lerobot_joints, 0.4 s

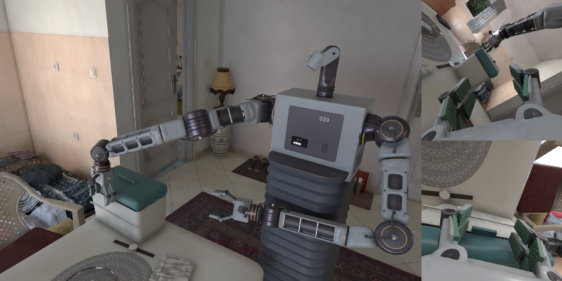R joints 90 13 117 47 67 63 -59, 619 -703 906, 2 -15 -99, 6 -99 15, 85. L joints 34 20 -86 102 -77 -12 6, 380 -265 933, 32 -95 0, -27 -9 96, 80. Torso joints 394. Camera 1217 333 1612, -74 -56 -36, -61 79 3
{"right_j1.pos": 90.2, "right_j2.pos": 12.8, "right_j3.pos": 116.6, "right_j4.pos": 47.3, "right_j5.pos": 66.7, "right_j6.pos": 62.8, "right_j7.pos": -58.8, "right_grip.pos": 76, "left_j1.pos": 34.3, "left_j2.pos": 20.0, "left_j3.pos": -86.5, "left_j4.pos": 102.3, "left_j5.pos": -76.9, "left_j6.pos": -12.2, "left_j7.pos": 6.0, "left_grip.pos": 71, "t1.pos": 393.7}

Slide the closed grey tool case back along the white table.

{"right_j1.pos": 96.6, "right_j2.pos": 11.0, "right_j3.pos": 112.8, "right_j4.pos": 49.6, "right_j5.pos": 64.4, "right_j6.pos": 68.3, "right_j7.pos": -59.5, "right_grip.pos": 76, "left_j1.pos": 34.3, "left_j2.pos": 20.0, "left_j3.pos": -86.5, "left_j4.pos": 102.3, "left_j5.pos": -76.9, "left_j6.pos": -12.2, "left_j7.pos": 5.9, "left_grip.pos": 71, "t1.pos": 393.7}
